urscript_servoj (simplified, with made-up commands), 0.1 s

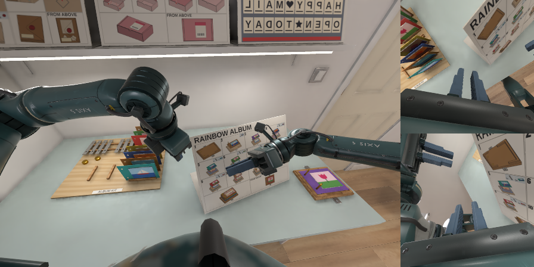R joints 92 58 -109 114 -20 46 -46, 353 -67 231, -25 90 -36, 73 -7 -68, 20. L joints 95 37 -78 129 -93 97 54, 366 93 274, 28 -5 -96, -59 -79 -13, 16. Torso joints 438. Base. Head 4 39. Camera 115 6 557, 78 5 -63, 7 -100 0
right: servoj([1.6089, 1.0156, -1.9082, 1.9913, -0.3525, 0.8088, -0.8000])
right: rq_move(210)
left: servoj([1.6616, 0.6438, -1.3543, 2.2523, -1.6263, 1.6929, 0.9354])
left: rq_move(218)
set_torso([0.438])
set_base([0.000, 0.000, 0.0000])
set_head([0.0678, 0.6809])

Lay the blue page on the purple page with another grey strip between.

right: servoj([1.6078, 1.0162, -1.9077, 1.9894, -0.3515, 0.8110, -0.8018])
left: servoj([1.6617, 0.6413, -1.3552, 2.2499, -1.6267, 1.6934, 0.9355])
set_base([-0.002, 0.021, -0.0043])
set_head([0.0678, 0.6783])
